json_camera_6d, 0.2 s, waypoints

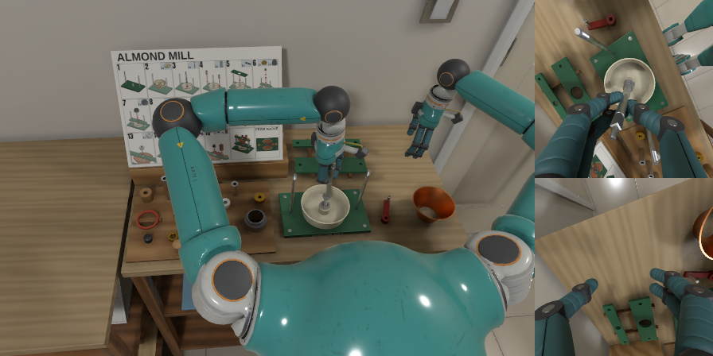R 409 -102 1123, -14 61 78, -18 76 -63, 72, tips 0 -45 145, 12 44 147, -12 44 147. L 148 -7 958, 10 58 81, -46 75 -48, 0, tips 0 10 145, 12 -9 147, -12 0 144. Base. Camera 890, 2 -64 -77
{"right": {"position": [0.409, -0.102, 1.123], "rotation": [0.975, 0.224, -0.004, -0.177, 0.756, -0.630], "gripper": 0.072, "thumb": [0.000, -0.045, 0.145], "index": [0.012, 0.044, 0.147], "middle": [-0.012, 0.044, 0.147]}, "left": {"position": [0.148, -0.007, 0.958], "rotation": [0.884, 0.321, -0.340, -0.456, 0.749, -0.480], "gripper": 0.000, "thumb": [0.000, 0.010, 0.145], "index": [0.012, -0.009, 0.147], "middle": [-0.012, 0.000, 0.144]}, "base": [0.000, 0.000, 0.000]}

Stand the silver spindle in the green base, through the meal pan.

{"right": {"position": [0.409, -0.102, 1.124], "rotation": [0.975, 0.224, -0.004, -0.177, 0.756, -0.630], "gripper": 0.075, "thumb": [0.000, -0.046, 0.145], "index": [0.012, 0.045, 0.147], "middle": [-0.012, 0.045, 0.146]}, "left": {"position": [0.147, 0.004, 0.970], "rotation": [0.884, 0.320, -0.340, -0.456, 0.749, -0.480], "gripper": 0.000, "thumb": [0.000, 0.002, 0.141], "index": [0.012, 0.003, 0.142], "middle": [-0.012, 0.001, 0.144]}, "base": [0.000, 0.000, 0.000]}
